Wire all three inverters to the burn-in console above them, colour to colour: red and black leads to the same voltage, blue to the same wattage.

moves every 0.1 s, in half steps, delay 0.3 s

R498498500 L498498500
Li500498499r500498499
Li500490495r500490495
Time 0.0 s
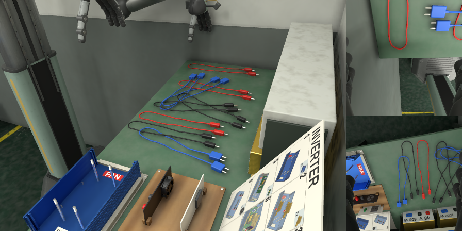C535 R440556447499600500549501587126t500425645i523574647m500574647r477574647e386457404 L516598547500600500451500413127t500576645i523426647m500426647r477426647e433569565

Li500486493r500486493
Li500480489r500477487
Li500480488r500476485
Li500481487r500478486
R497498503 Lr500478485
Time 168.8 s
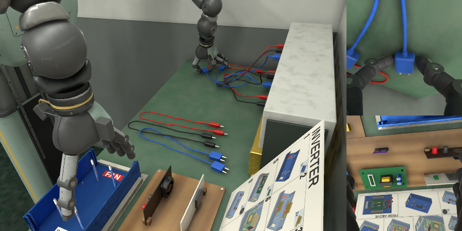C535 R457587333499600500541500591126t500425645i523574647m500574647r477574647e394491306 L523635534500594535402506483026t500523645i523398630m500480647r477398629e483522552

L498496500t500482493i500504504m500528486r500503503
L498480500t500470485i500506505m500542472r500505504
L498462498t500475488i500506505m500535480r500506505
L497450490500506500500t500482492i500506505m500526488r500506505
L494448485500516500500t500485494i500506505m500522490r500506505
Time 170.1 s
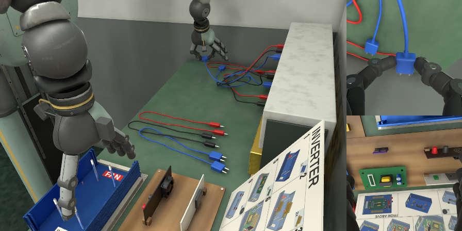C535 R457587333499600500541500591126t500425645i523574647m500574647r477574647e394491306 L522615527512594533402507517020t500521644i523413641m500483646r477414641e477517558

L491482465500536500500
L493486465500536500500
L491492463500536500500
L490492459500536500500
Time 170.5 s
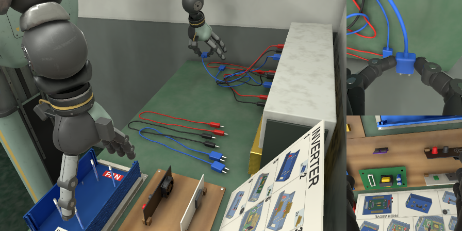C535 R457587333499600500541500591126t500425645i523574647m500574647r477574647e394492306 L521609519521594528410507544020t500521644i523418644m500483646r477422645e476515559

L492492457500536500500
L492492457500536500500
L492494459500536500500
L492494459498536500500
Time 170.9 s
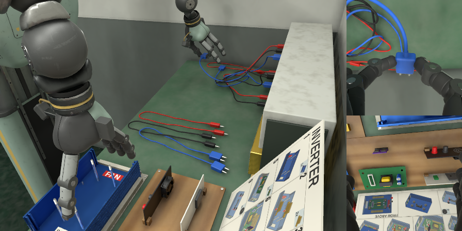C535 R457587333499600500541500591126t500425645i523574647m500574647r477574647e394492306 L519607510528594521426507567020t500521644i523418644m500483646r477423645e476514558

L492494459498536500500
L492496459500536500500e510488488
L494498456500536500500
L495500454500536498500
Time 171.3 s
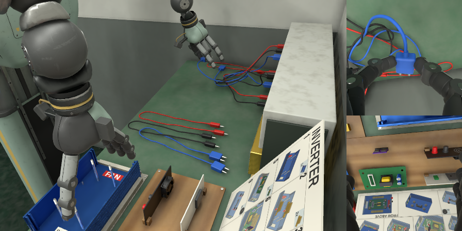C535 R457587333499600500541500591126t500425645i523574647m500574647r477574647e394492306 L518606501532594513447507584020t500521644i523418644m500483646r477423645e477514557

L497504452500536500500
L501508449500536500500e520510483
L502512447498536500500e518510483
L502516447498536500500e519512481
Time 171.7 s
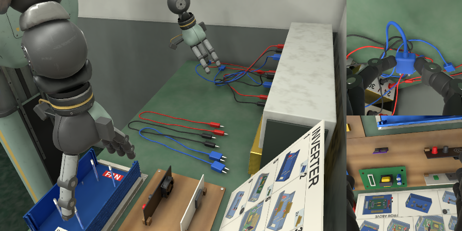C535 R457587333499600500541500591126t500425645i523574647m500574647r477574647e394492306 L517606491535594504472507596020t500521644i523418644m500483646r477423645e480512554

L504516447500536498500e521516479
L502516447500536500500
L502516447498536500500
L504516447498536500500
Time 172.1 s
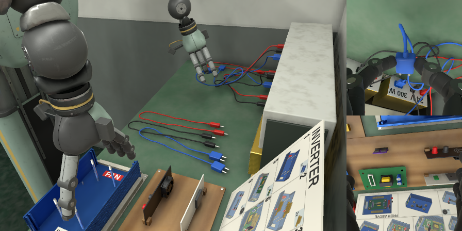C535 R457587333499600500541501591126t500425645i523574647m500574647r477574647e394491306 L519610479534594494498507600020t500521644i523418644m500483646r477423645e484515550

L507518450500538498500
L513518452500536498500
L525526448498528500500
L540534440498520500500
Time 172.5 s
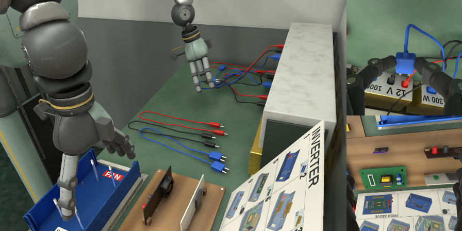C535 R457587333499600500541500591126t500425645i523574647m500574647r477574647e394492306 L520614467531594485526507596020t500521644i523418644m500483646r477423645e489516545

L558544439500514500500t500483493m500525489e542508427
L569546444500510500500t500479491m500530485
L574538453500506500500t500476489m500534482
L572526463498504498500t500473486m500538477
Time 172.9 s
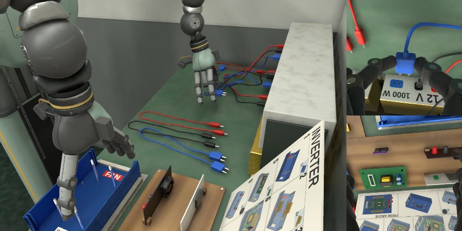C535 R457587333499600500541501591126t500425645i523574647m500574647r477574647e394491306 L527621455528594479544507590020t500521644i523418644m500483646r477423645e496518533

L557514476498502498500t500470484m500542473
L542508486t500467482m500545469
L523500491t500470484m500543471
Lt500475488i500501500m500537479r500503502
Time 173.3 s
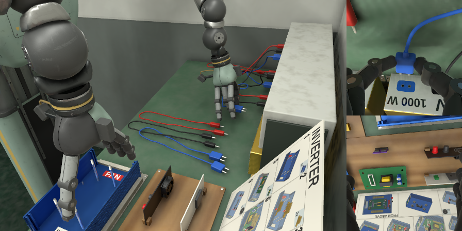C535 R458587333499600500541500591126t500425645i523574647m500574647r477574647e394491306 L543629445527594478548507587020t500520644i523418644m500483646r477423645e502522521

L498498500t500481492i500503501m500529486r500505502
Lt500486495m500522491r500504502
Li500503501m500523490r500501500
Lr500498499
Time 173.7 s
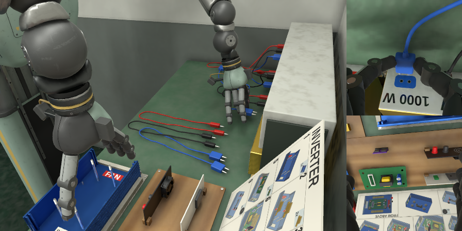C535 R457587333499600500541500591126t500425645i523574647m500574647r477574647e394491306 L547629443527594478548507587019t500520644i523419644m500483646r477424646e502522519

L498500502
L499500504
Lr500498499
hold
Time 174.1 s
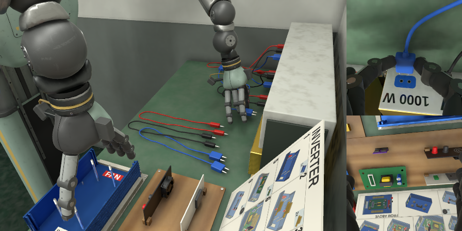C535 R457587333499600500541500591126t500425645i523574647m500574647r477574647e394491306 L547629443527594477548507587020t500521644i523423646m500483646r477425646e502522519

hold
L503496495500498500500
L511496492500496500500
L515498490500496498500
L513498492e507496481
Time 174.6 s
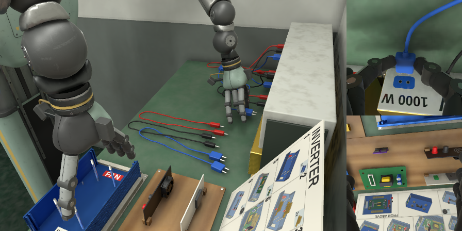C535 R457587333499600500541500591126t500425645i523574647m500574647r477574647e394491306 L548630444527594478548507587020t500521644i523423646m500483646r477423645e502523519

L511498494500498500500
L511496494
L510496497
L508498497
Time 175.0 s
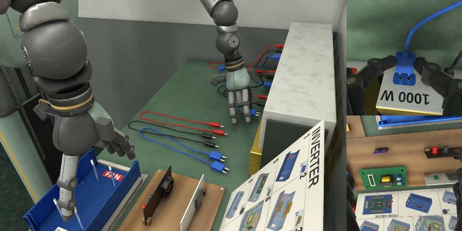C535 R457587333499600500541500591126t500425645i523574647m500574647r477574647e393492306 L551630442528593478546507589020t500521644i523423646m500483646r477423645e503522516

L506498497
L504498497
hold
L500498500
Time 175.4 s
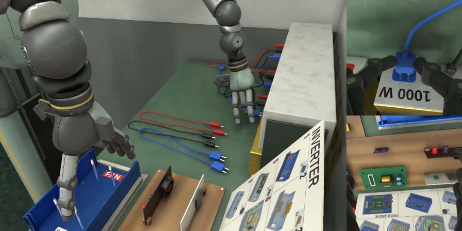C535 R457587333499600500541500591126t500425645i523574647m500574647r477574647e393492306 L553629441528594478546507589020t500521644i523423646m500483646r477423645e504522514

hold
hold
L508500497t500480491i500499499m500531484r500499500
L515500492t500476489m500535480
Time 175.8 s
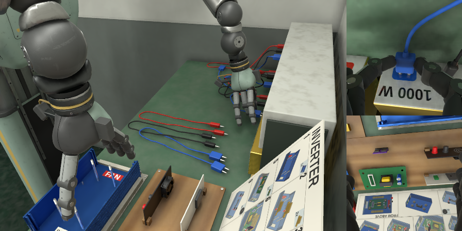C535 R457587333499600500541500591126t500425645i523574647m500574647r477574647e393492306 L554629440528594478545507589020t500521644i523423646m500483646r477423645e504522514

L523500489t500473487m500539476
L525500488t500471485m500543472
L521496489t500468483m500546468
Lm500546467
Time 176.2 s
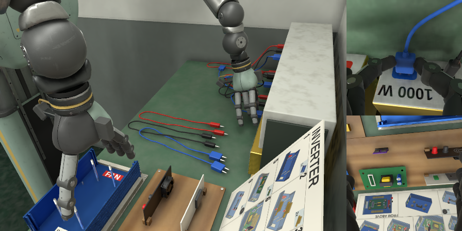C535 R457587333499600500541500591126t500425645i523574647m500574647r477574647e393492306 L555630440527594479546507589020t500520644i523422645m500483646r477422645e504523512

Lt500469483
hold
L511498494
L502498500
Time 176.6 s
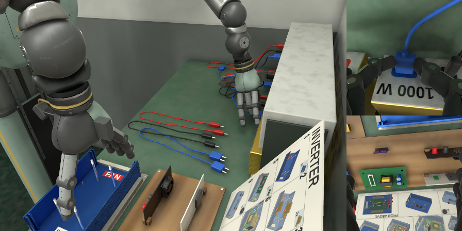C535 R457587333499600500541500591126t500425645i523574647m500574647r477574647e394492306 L556630439527594479545507589019t500519643i523422645m500483646r477422645e505523510

L492498503
L490498503
hold
hold
Lt500476489m500538478
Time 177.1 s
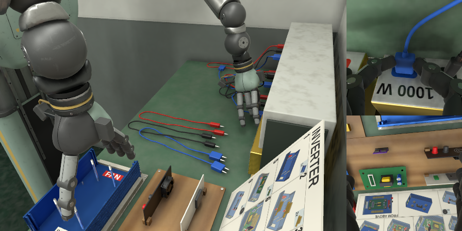C535 R458587333499600500541500591126t500425645i523574647m500574647r477574647e393492306 L556630439528594478545507589019t500519643i523422645m500483646r477422645e504523512

Lt500491497m500514495
Lt500501500m500500501
L494498503m500499500
hold
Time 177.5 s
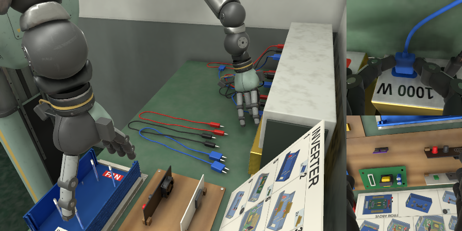C535 R458587333499600500541500591126t500425645i523574647m500574647r477574647e393492306 L556630439528593478545507589020t500520644i523422645m500483646r477422645e504523512

Lt500500499m500500499
Lt500502499i500498499m500498499r500498499
Lt500504500m500497499
Lm500496499
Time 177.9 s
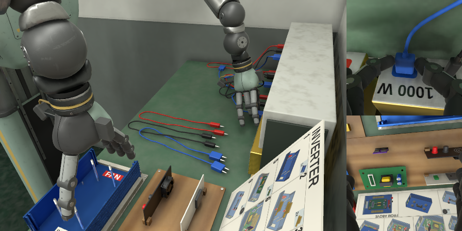C535 R457587333499600500541500591126t500425645i523574647m500574647r477574647e393492306 L556629440528594478545507589025t500522644i523422645m500480646r477422645e504523512

Li500493497m500496500r500493496
L496494503t500501501i500485492m500497501r500485492
L488476504t500501501i500484490r500483490
L476458503i500486490r500485490
L452460493t500501501i500490492r500491493
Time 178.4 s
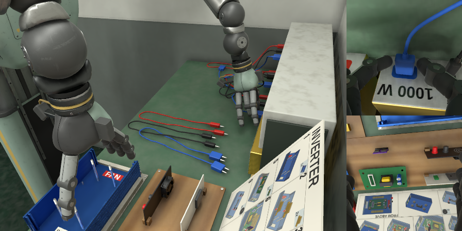C535 R457587333499600500541500591126t500425645i523574647m500574647r477574647e393492306 L555630440528594478545507589032t500525644i523417643m500476646r477418643e504523513

L426474476r500494495e500484500
L410488462i500496497e506492483
L405500455500502500500r500498498e508500473
L405508455e511504462
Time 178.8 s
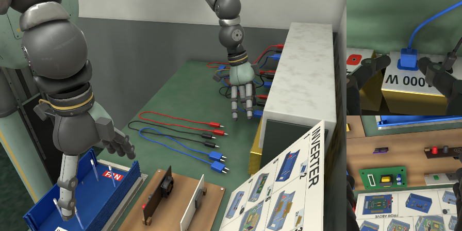C535 R457587333499600500541500591126t500425645i523574647m500574647r477574647e393491306 L548623439528594478545507589034t500527645i523401632m500475647r477400632e503519516

L404506453
L411506458
L420504463
L435504471
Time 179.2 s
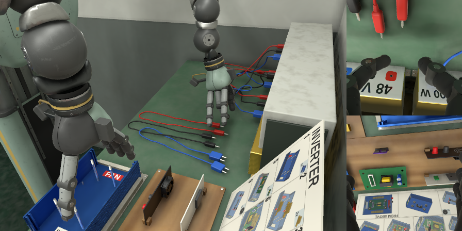C535 R457587333499600500541500591126t500425645i523574647m500574647r477574647e394491306 L528623429528593478546507588035t500527645i523398629m500475647r477398630e505519509

L455502480
L477500491502502502500
L492500497
L498500500500500500500
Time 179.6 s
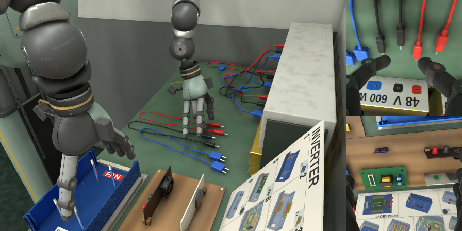C535 R457587333499600500541500591126t500425645i523574647m500574647r477574647e394491306 L512624422528594478546507588035t500527645i523398629m500475647r477398629e506521501

hold
hold
L503514504t500498500m500502500
L505530505t500495500m500505500
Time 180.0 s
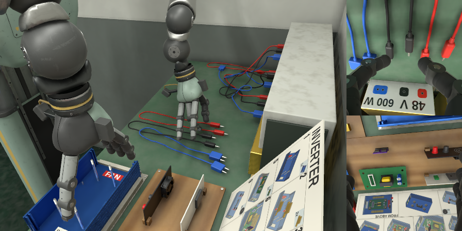C535 R457587333499600500541500591126t500425645i523574647m500574647r477574647e394491306 L510625421528594479546506588035t500527645i523398629m500475647r477398629e506521500

L503538504t500495500
L500536502t500496499m500506498e501520494
L498532502t500485495i500504504m500521492r500504504e501516494
L500520502t500498500i500499500m500502500r500499500e499514496
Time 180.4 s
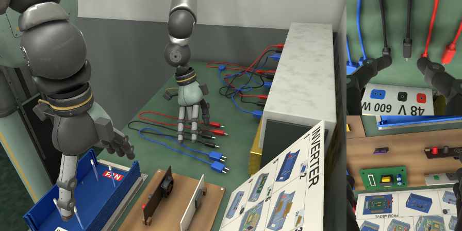C535 R457587333499600500541500591126t500425645i523574647m500574647r477574647e394491306 L511630421527594479546506588028t500524645i523398629m500479647r477398629e506525500

L498510502t500491497i500503502m500511496r500503502e499508496
Lt500505502i500498498m500490504r500498498
Lt500506502m500490504
Li500496496m500488504r500496496
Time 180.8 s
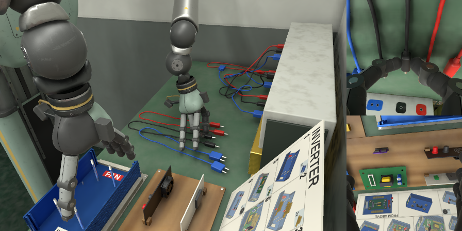C535 R457587333499600500541500591126t500425645i523574647m500574647r477574647e394492306 L511635421528594479546506588012t500517643i523399631m500488644r477399631e506527499

Lt500501501m500499501
L498500502t500496501i500497497m500506500
Lt500495500m500507499
Lt500495500m500507499
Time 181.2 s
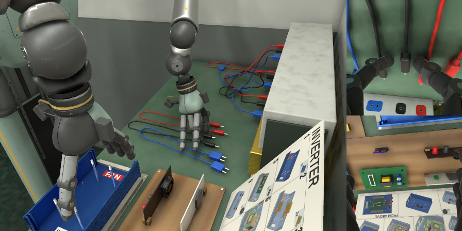C535 R457587333499600500541500591126t500425645i523574647m500574647r477574647e394492306 L511635421527594479547506588025t500521645i523401632m500478647r477401632e506527499

Lt500494500m500506500
Lt500494500m500505500
Lt500499500m500501500
Lt500487494i500498498m500520490r500497497
